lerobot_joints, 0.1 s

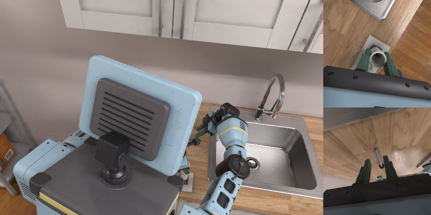R joints 96 11 -67 37 -79 88 96, 626 -81 61, -17 55 -82, -96 -30 0, 31. L joints 100 3 -78 109 -110 90 48, 366 -115 124, 20 -27 -94, -82 -57 0, 31. Torso joints 467. Base. Camera -195 -261 1040, 64 31 -70, 45 -89 2
{"right_j1.pos": 95.8, "right_j2.pos": 11.4, "right_j3.pos": -67.2, "right_j4.pos": 37.3, "right_j5.pos": -78.6, "right_j6.pos": 88.1, "right_j7.pos": 95.8, "right_grip.pos": 28, "left_j1.pos": 99.8, "left_j2.pos": 2.8, "left_j3.pos": -78.3, "left_j4.pos": 108.9, "left_j5.pos": -109.9, "left_j6.pos": 90.5, "left_j7.pos": 47.7, "left_grip.pos": 28, "t1.pos": 466.9, "forward.pos": 0.0, "left.pos": 0.0, "turn_left.pos": 0.0}

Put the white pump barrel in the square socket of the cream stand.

{"right_j1.pos": 95.8, "right_j2.pos": 11.4, "right_j3.pos": -67.2, "right_j4.pos": 37.2, "right_j5.pos": -78.6, "right_j6.pos": 88.1, "right_j7.pos": 95.8, "right_grip.pos": 28, "left_j1.pos": 98.8, "left_j2.pos": 3.0, "left_j3.pos": -79.4, "left_j4.pos": 109.0, "left_j5.pos": -111.1, "left_j6.pos": 89.7, "left_j7.pos": 47.6, "left_grip.pos": 20, "t1.pos": 466.9, "forward.pos": -0.3, "left.pos": 0.1, "turn_left.pos": 0.0}
